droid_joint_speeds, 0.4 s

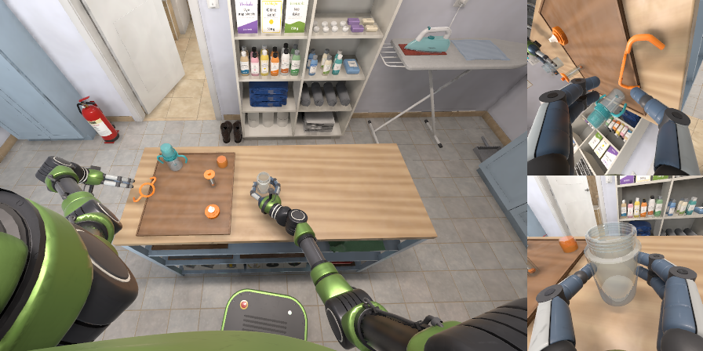R joints -26 3 66 102 -37 -14, 586 87 77, 90 36 -22, 37 -93 0, 53, tips 0 -35 145, 12 34 146, -12 35 147. L joints 58 39 43 23 -72 -156, 483 636 110, 29 -67 -68, 30 74 -60, 43, tips 0 31 145, 12 -29 147, -12 -29 147. Torso joints 775. Base. Camera 103 14 907, 53 8 -84, 15 -99 0

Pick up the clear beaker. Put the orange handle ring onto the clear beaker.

[0.00, 0.00, 0.00, 0.00, 0.00, 0.00, 0.70, 0.000, 0.000, 0.000, 0.000, 0.000, 0.000, 0.000, 0.000, 0.000, -0.04, 0.02, -0.05, -0.07, 0.05, -0.07, 0.66, 0.000, 0.000, 0.000, 0.000, 0.000, 0.000, 0.000, 0.000, 0.000, 0.000, 0.000, 0.000, 0.000]
